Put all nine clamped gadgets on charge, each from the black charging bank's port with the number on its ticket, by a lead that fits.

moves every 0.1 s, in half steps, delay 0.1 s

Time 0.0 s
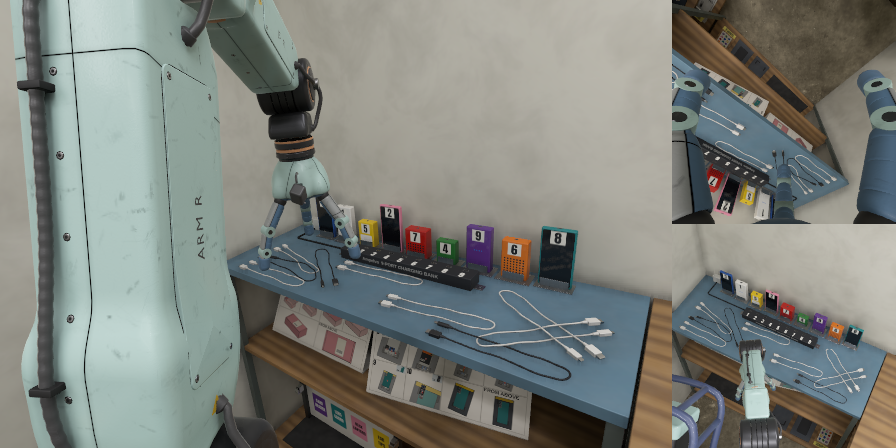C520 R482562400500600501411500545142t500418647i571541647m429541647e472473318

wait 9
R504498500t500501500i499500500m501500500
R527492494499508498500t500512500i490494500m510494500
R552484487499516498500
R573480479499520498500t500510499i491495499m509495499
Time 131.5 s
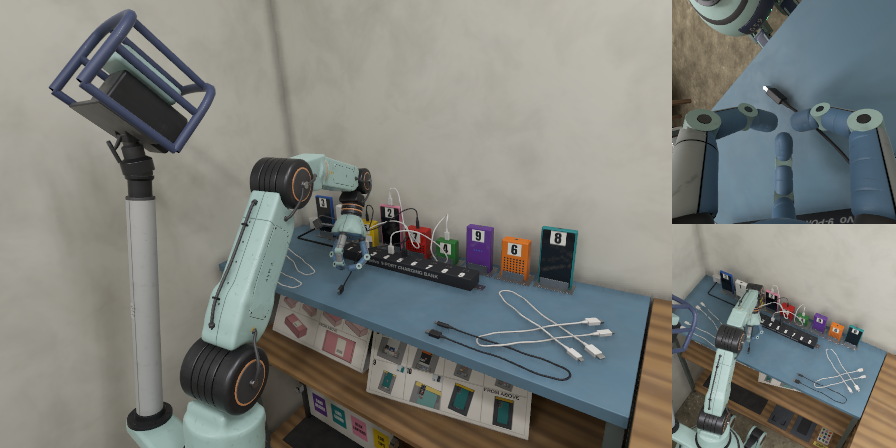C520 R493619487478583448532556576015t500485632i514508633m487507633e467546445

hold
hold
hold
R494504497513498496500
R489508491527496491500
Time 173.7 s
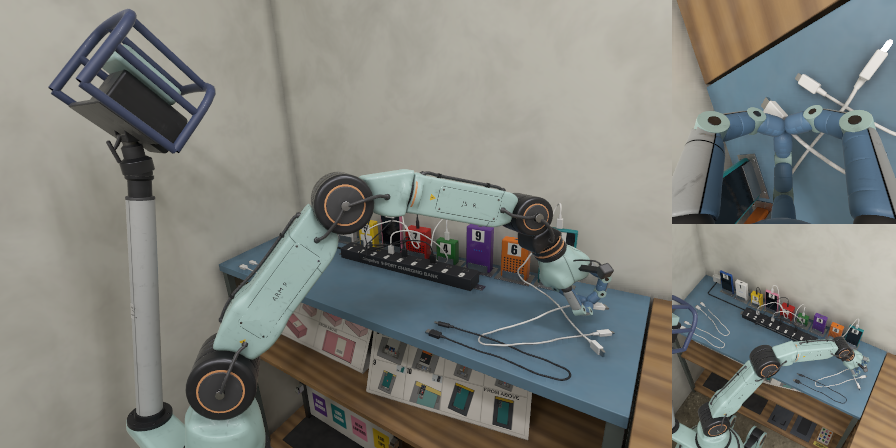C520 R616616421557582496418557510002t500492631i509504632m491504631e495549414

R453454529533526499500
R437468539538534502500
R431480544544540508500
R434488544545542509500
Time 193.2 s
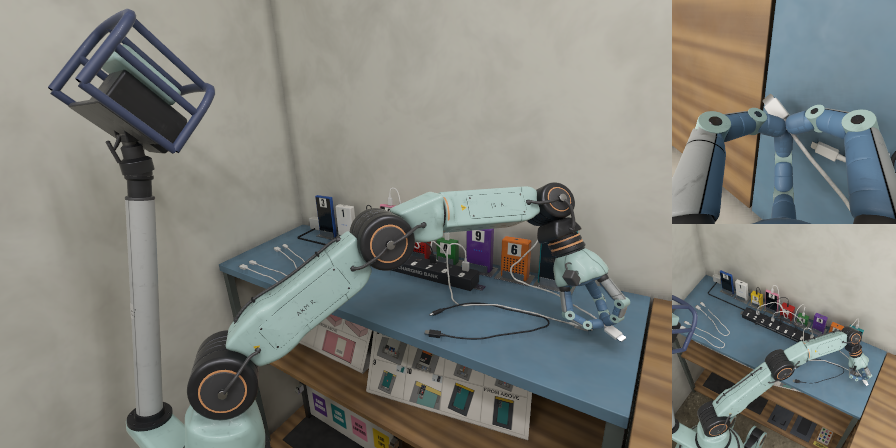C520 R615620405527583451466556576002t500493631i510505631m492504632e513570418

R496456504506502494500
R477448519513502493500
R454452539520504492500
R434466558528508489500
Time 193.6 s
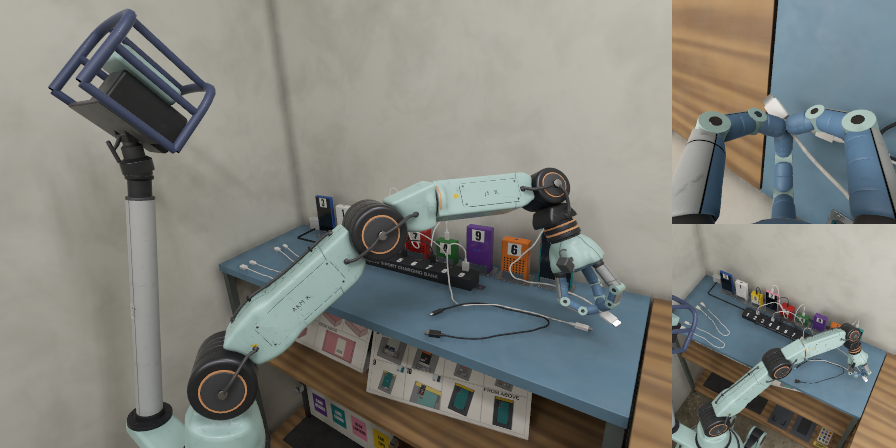C520 R611612408529585456469552579002t500493631i510505631m492504632e510565418

R420478569536510488500
R417486572541514488500
R415488574547518488500
R415488574551524487500
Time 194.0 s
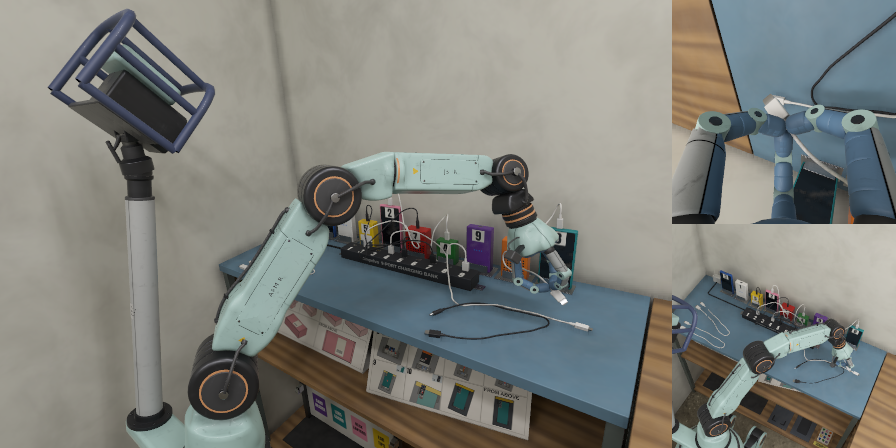C520 R592607426536591481483527595002t500493631i510505631m492504632e486543418

R415488571553528485500
R418488568554530487500
R421488568554530490500
R422490569554532492500
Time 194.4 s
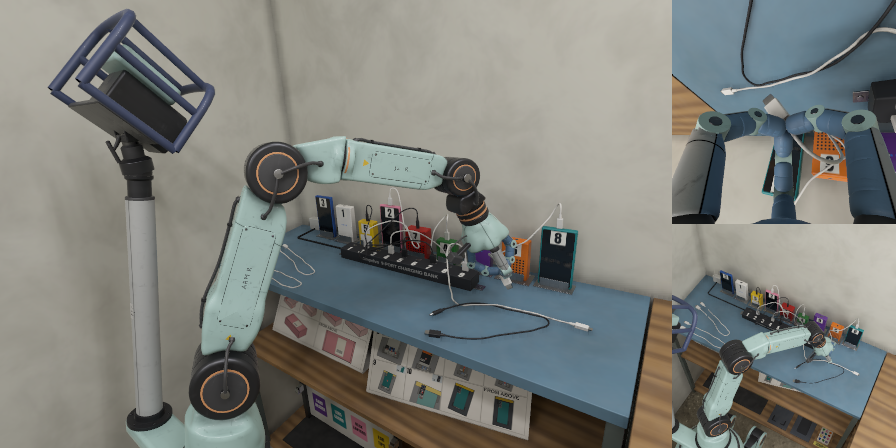C520 R577605440544590505503493600002t500493631i510505631m492504632e470534416

R421490571555532494500
R420490572554530495500
R424492574552528499500
R441500577545522504500
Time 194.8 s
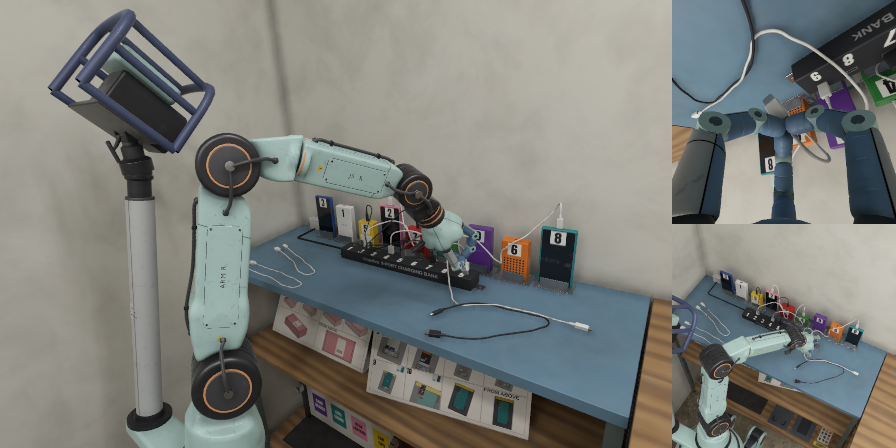C520 R558603458553579530526451583002t500493631i510505631m492504632e448527410

R465508579538516505500
R495516572531514506500
R517522561524514507500
R532524553520512506500
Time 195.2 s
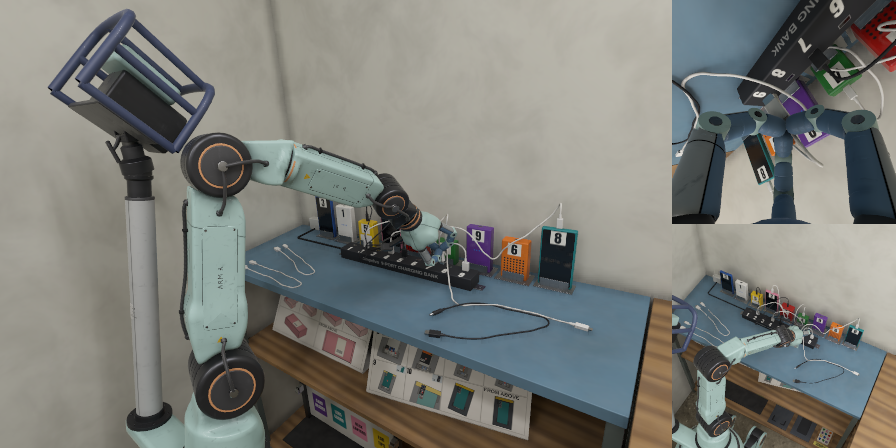C520 R555606473554573542538434565002t500493631i510505631m492504632e450527411

R535522544514510503500
R530520537511508503500
R525516529508506503500
R515508516
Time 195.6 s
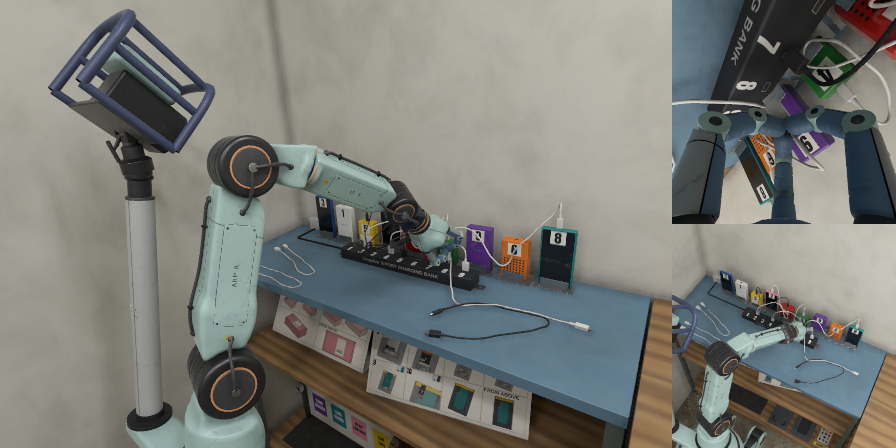C520 R561609481555571544543430557002t500493631i510505631m492504632e457529415

hold
R499500501501500499500
hold
R500500500
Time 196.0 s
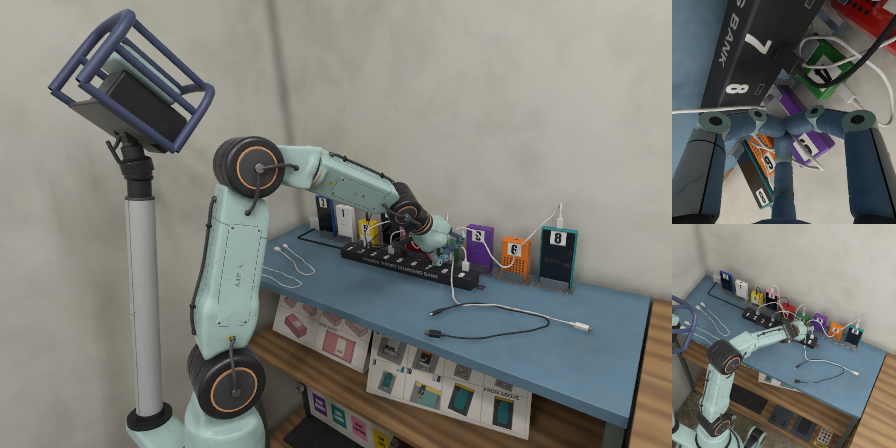C520 R562610482556570545543429556002t500493631i510505631m492504632e459530416

hold
R499502499501496499500
R499506499500492497500
R499508499500488494500
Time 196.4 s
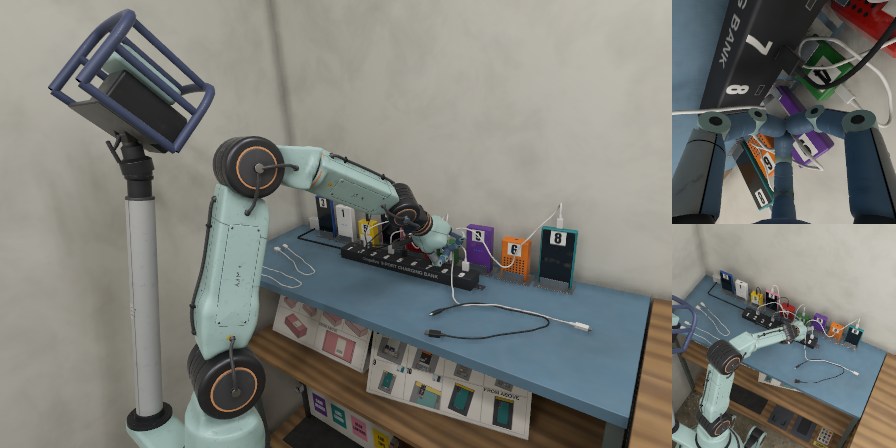C520 R562610482555569546542429556002t500493631i510505631m492504632e459530416

R499508499502486493500
R497506497502484493500
R497506497502484493500
R499506499503488494500
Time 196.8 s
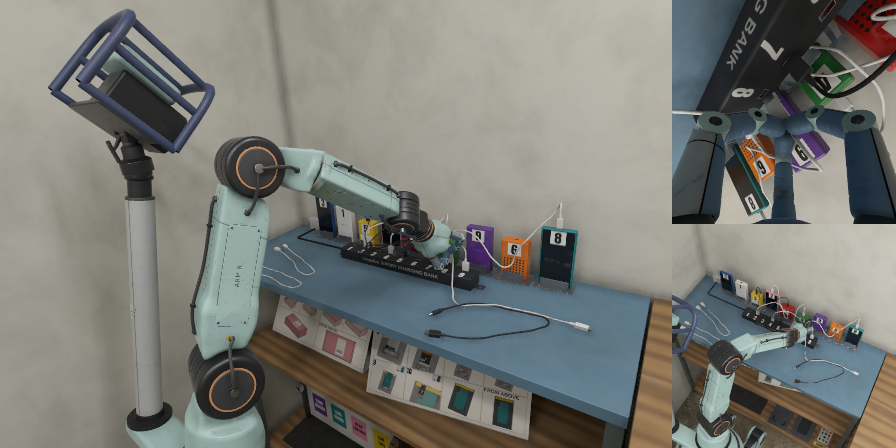C520 R562612482553566553532427560002t500493631i510505631m492504632e459530416

R499506499501490496500
R503506500
R507504502
R508504503
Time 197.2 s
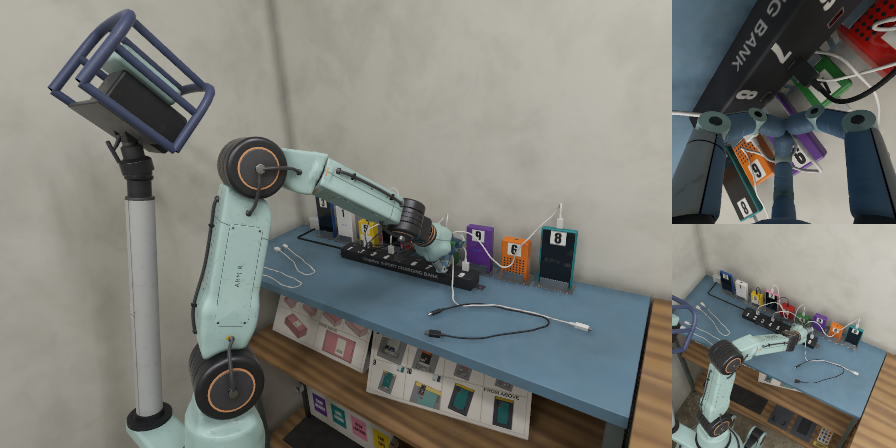C520 R562613482552565556527425561002t500493631i510505631m492504632e461531416

R507504504
R503508503t500501500
R501510501i497498498
R499514501
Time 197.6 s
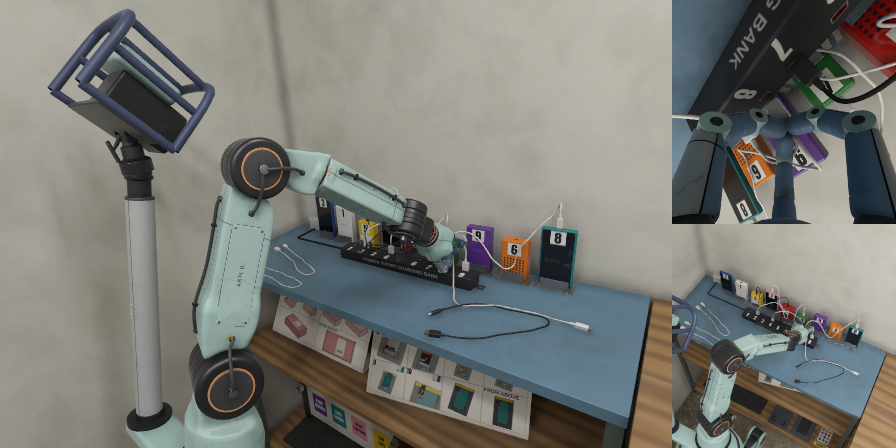C520 R563614482552564556527425561002t500494630i510506631m492505632e461531417

R499516501
hold
hold
hold
